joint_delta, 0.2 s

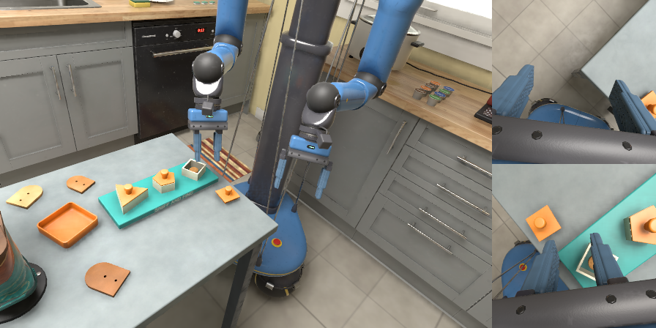R joints -16 -14 118 9 -80 159, 410 -88 106, 34 26 -91, 60 -80 0, 40. L joints -18 -19 122 -13 -80 -150, 403 162 114, 45 9 -89, 20 -98 0, 94. Torso joints 727. Camera 1006 183 610, -76 -21 -61, -38 91 16

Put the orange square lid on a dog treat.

R444513453512561493500
